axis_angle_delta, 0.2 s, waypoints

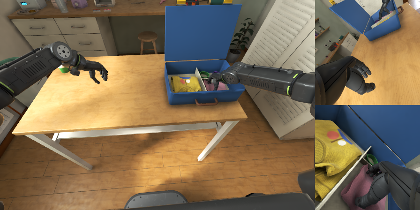R 640 -351 22, 2 0 -100, 100 -1 2, 66, tips 13 0 104, 18 79 105, 3 78 105, -11 77 102, -23 78 91. L 640 229 111, 0 -1 -100, -63 78 0, 22, tips 12 -22 105, 18 -56 106, 3 -56 105, -11 -57 102, -23 -59 92. Base. Camera 129 -6 539, 62 -5 -79, -8 -100 0

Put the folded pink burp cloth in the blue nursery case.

right position: -0.4 0.0 0.0; rotation: -0.01 0.97 0.23 0.1; gripper: 7.8; thumb: 0.0 -0.7 0.0; index: 0.0 0.7 -0.1; middle: 0.0 0.7 0.0; ring: 0.0 0.5 0.0; little: 0.0 0.4 -0.2
left position: 0.0 0.0 0.0; rotation: -1.00 0.01 0.06 0.1; gripper: 2.1; thumb: 0.0 0.0 0.0; index: 0.0 0.1 0.0; middle: 0.0 0.0 0.0; ring: 0.0 0.1 0.0; little: 0.0 0.1 0.0
base: -0.1 0.1 0.0
